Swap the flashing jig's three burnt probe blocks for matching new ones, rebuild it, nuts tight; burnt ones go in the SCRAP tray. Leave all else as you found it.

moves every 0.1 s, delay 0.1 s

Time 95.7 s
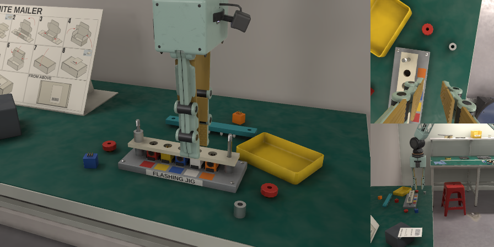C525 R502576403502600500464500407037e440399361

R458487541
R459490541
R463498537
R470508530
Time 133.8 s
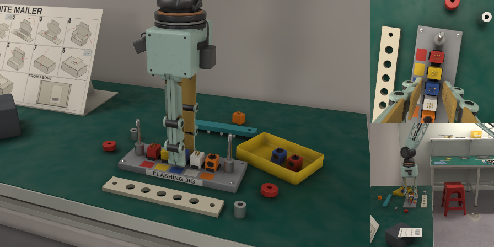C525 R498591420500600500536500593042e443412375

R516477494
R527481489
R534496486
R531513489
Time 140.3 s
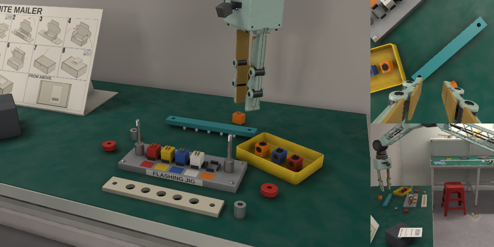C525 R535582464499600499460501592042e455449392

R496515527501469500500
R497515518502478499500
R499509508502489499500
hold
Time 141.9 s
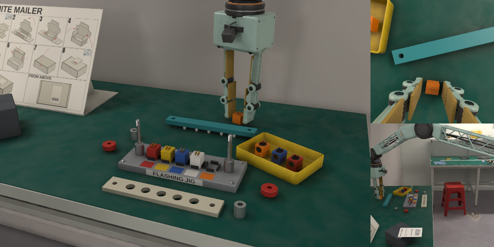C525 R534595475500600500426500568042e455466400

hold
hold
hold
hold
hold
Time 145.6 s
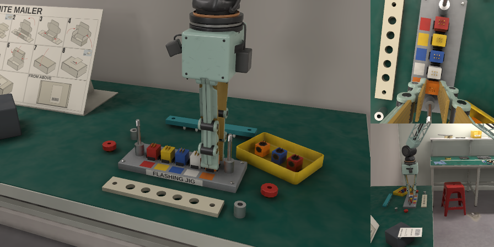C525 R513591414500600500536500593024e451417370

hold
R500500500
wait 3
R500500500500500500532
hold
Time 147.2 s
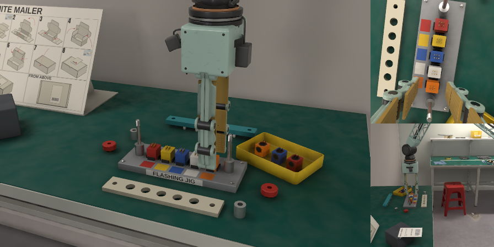C525 R512588414500600500536500593056e449414369

R467481474
R459495468
R459508468
R466515474
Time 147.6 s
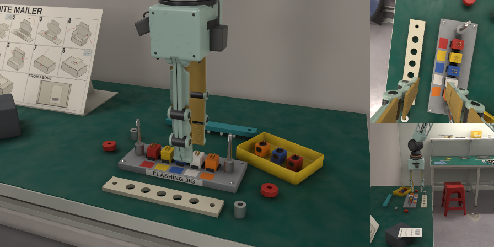C525 R499580404501600501536499593057e441401363

R478519483
R488516491
R496509497
R499502499
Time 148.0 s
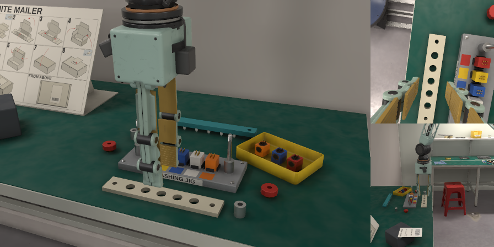C525 R489587396501600501536499593057e440399362

hold
hold
R501508500
R501517500
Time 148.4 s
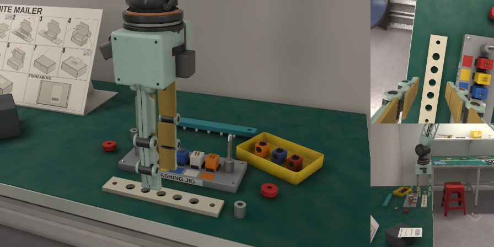C525 R488587395500600500536500593057e441400362

R501521500
R499518500
R500513500
R500509500
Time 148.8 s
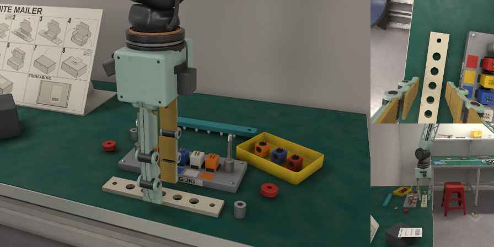C525 R488595395500600500536500593057e444406365

hold
hold
R500500500
hold
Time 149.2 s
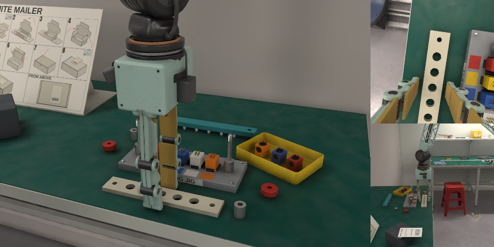C525 R489597395500600500536500593057e445407365

R500501500500500500478
hold
hold
hold
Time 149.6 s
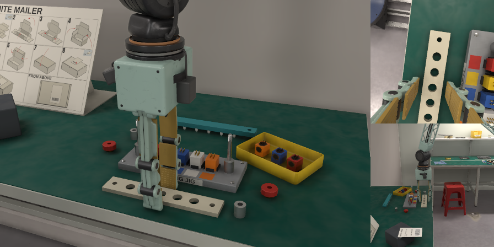C525 R489598395500600500536500593052e445407365

hold
hold
R500499500500500500494
R500496500
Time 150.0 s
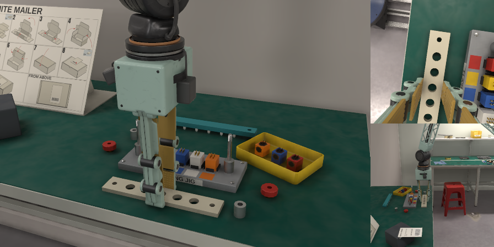C525 R489598395500600500536500593039e445407365

R500490501
R502476504
R504463510
R508453521
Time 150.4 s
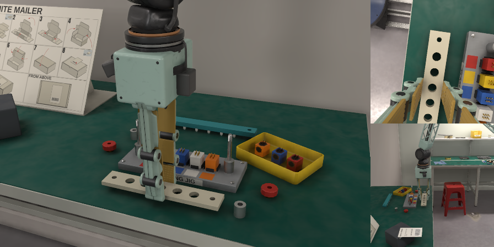C525 R489593396500600500536500593038e443404364

R512451531
R515455540
R516465543
R514489536
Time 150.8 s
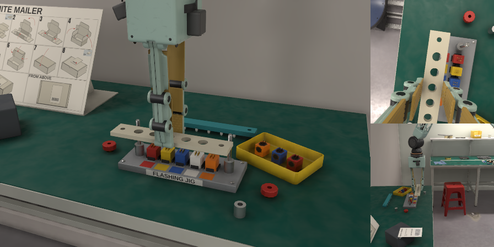C525 R494572408500600499536501593038e435396364

R510509525
R505515513
R501509504
R500503500
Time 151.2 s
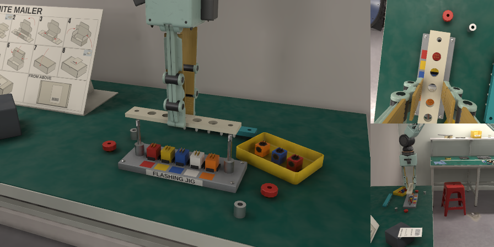C525 R498572420499600499536502593038e436401370

hold
hold
hold
R500502501
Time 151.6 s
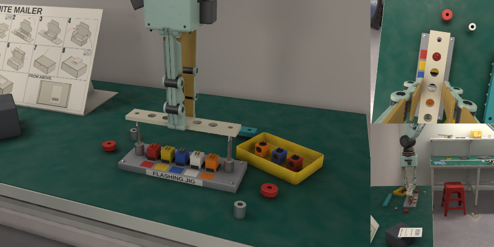C525 R498572420500600500536500593038e436401369

R499504501
R499506500
R500508500
R500512500
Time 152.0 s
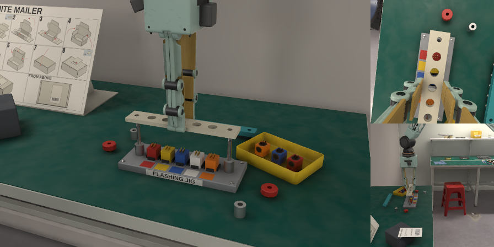C525 R498574420500600500536500593038e436402370

R500517500
R500517500
R500516500
R500516500
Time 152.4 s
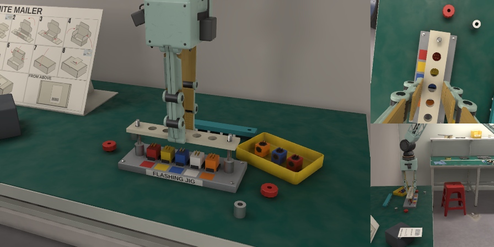C525 R498580420500600500536500593038e439405372

R500516500
R500512500
R500507500
hold
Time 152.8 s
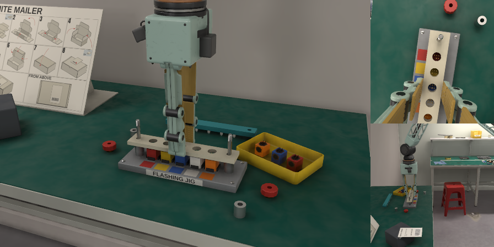C525 R498587420500600500536500593038e441409374

hold
hold
hold
R500500500500500500513
hold
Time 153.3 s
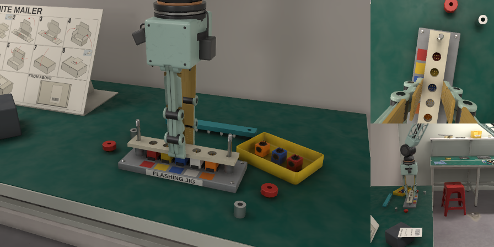C525 R498587420500600500536500593038e441410374

hold
hold
hold
R500497500
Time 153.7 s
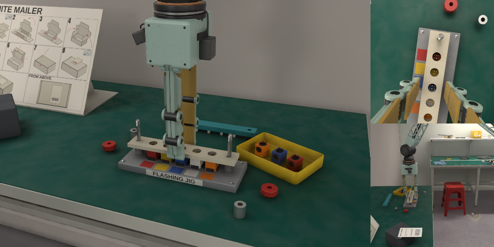C525 R498587420500600500536500593052e441410374

R499492501
R497479503
R494468508
R485462519
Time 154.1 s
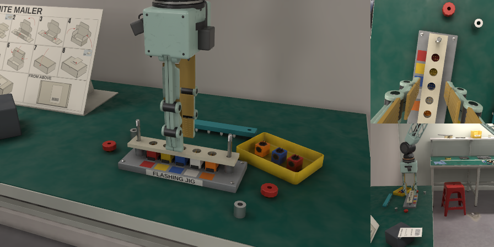C525 R497581421500600500536500593052e439407373

R475465531
R467476540
R464490544
R463507545
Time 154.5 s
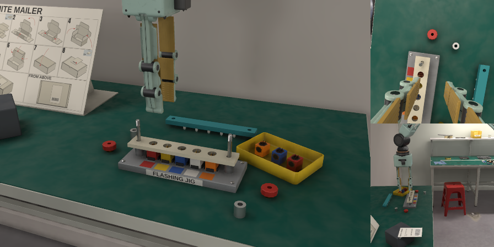C525 R486568435501600500536500593052e428399376

R464519543
R471531536
R478539526
R488536515
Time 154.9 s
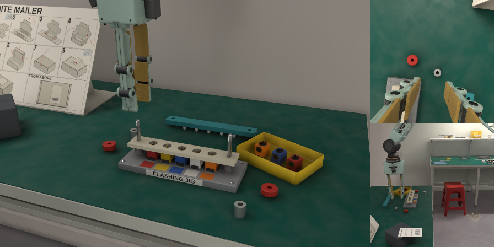C525 R472578452501600498536501593052e421405389

R495527506
R499514501
hold
hold
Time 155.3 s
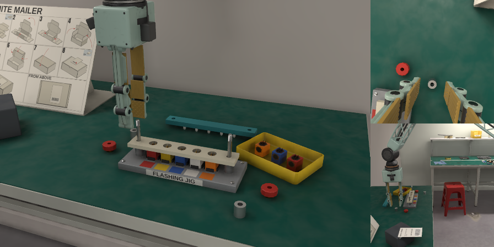C525 R470588455500600499536501593052e422413396

hold
R501508499
R501515499
R501519500
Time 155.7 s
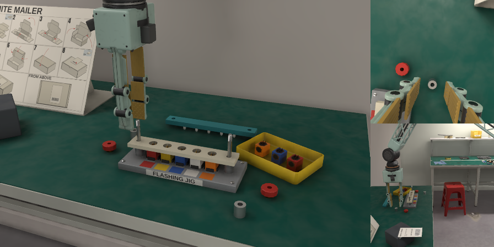C525 R470589454500600500536500593052e423413396

R500517500
R500513500
R500509500
hold
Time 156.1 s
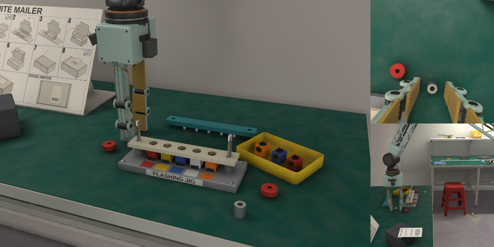C525 R470596455500600500536500593052e425418398

hold
hold
R500500500500500500465
hold
hold
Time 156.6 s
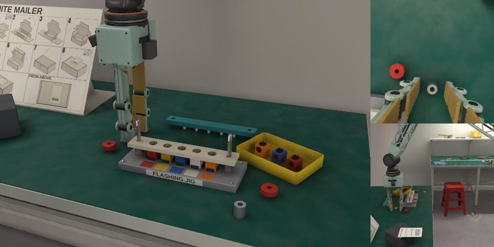C525 R470597454500600500536500593052e425418398

hold
hold
hold
hold
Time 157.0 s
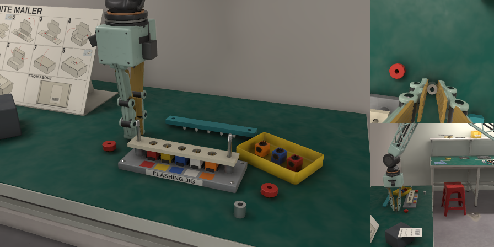C525 R470597454500600500536500593019e425418398

R500497500
R500490499
R501475496
R502461492
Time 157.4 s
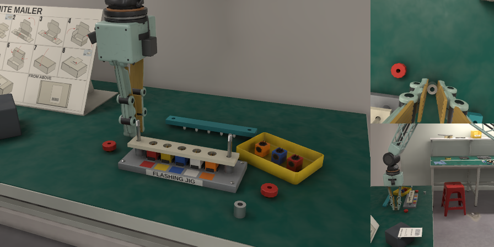C525 R470594454500600500536500593019e425417398

R504452481
R507451470
R510457459
R511468454
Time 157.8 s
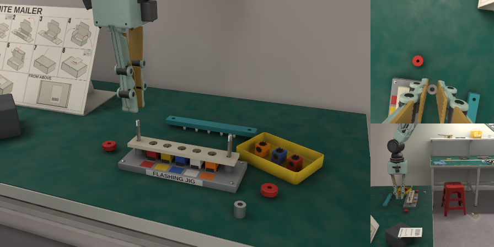C525 R472573444501600501536499593019e421402387

R510490459
R507508471
R504514486
R502508495
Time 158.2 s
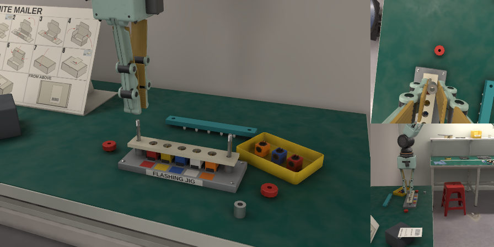C525 R476570429500600501536499593019e422394375

R500503499
hold
hold
hold
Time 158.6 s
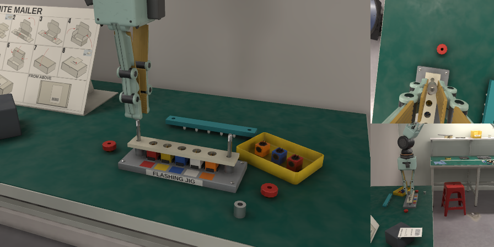C525 R476572428500600500536500593019e423395375

R500502500
R500504500
R500507501
R500509501
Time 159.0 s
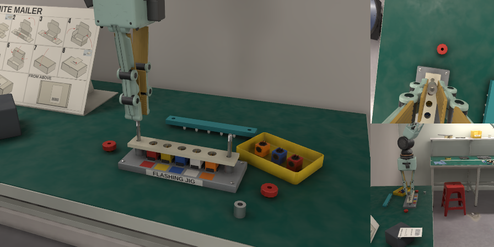C525 R476573428500600500536500593019e424396376

R500513500
R500518500
R500521500
R500520500
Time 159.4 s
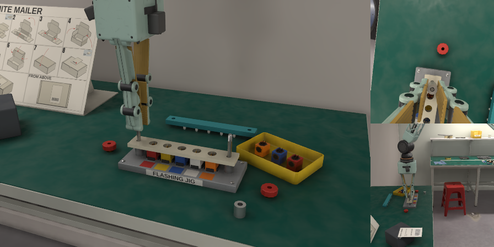C525 R476579429500600500536500593019e426399378

R500514500
R500508499
hold
R500501500
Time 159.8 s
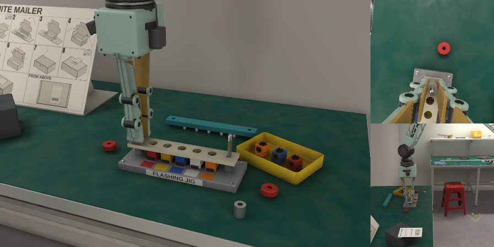C525 R476585428500600500536500593019e428403381

hold
hold
R500501500500500500518
hold
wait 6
